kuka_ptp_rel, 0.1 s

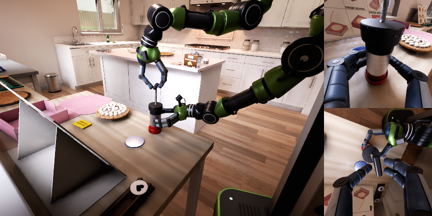R joints -34 42 51 -14 -72 -146, 609 128 218, -26 0 -97, -96 -2 26, 25, tips 0 -21 145, 12 21 147, -12 20 146. L joints -25 8 41 -156 -33 -100, 605 125 61, 86 47 -22, 48 -88 1, 42, tips 0 30 145, 12 -29 146, -12 -30 146. Torso joints 845. Base. Camera 412 744 417, 24 -87 -42, -96 -28 3

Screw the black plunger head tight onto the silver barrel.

R: PTP_REL {A1 0.01, A2 -0.01, A3 -0.01, A4 0.09, A5 0.03, A6 -0.14}
R: GRIP(24.5)
L: GRIP(28.0)
